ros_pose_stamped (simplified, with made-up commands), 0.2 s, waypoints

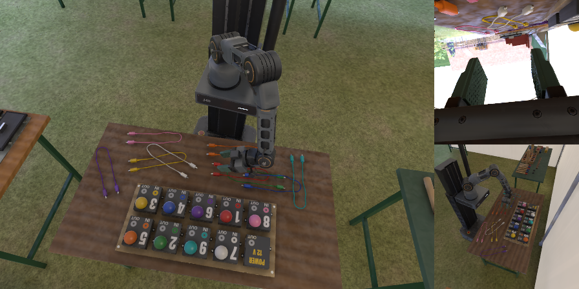R 436 100 103, 9 -86 -51, 99 11 0, 56. Base. Camera 952 183 1058, -52 -11 -84, -27 96 3
pose: {position: {x: 0.4361, y: 0.0996, z: 0.1031}, orientation: {x: 0.579, y: 0.647, z: -0.332, w: 0.370}}
gripper: {position: 0.0560}
base: {forward: 0.0000, left: 0.0000, turn_left: 0.000}

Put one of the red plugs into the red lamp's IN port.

pose: {position: {x: 0.4392, y: 0.1165, z: 0.0855}, orientation: {x: 0.560, y: 0.660, z: -0.324, w: 0.381}}
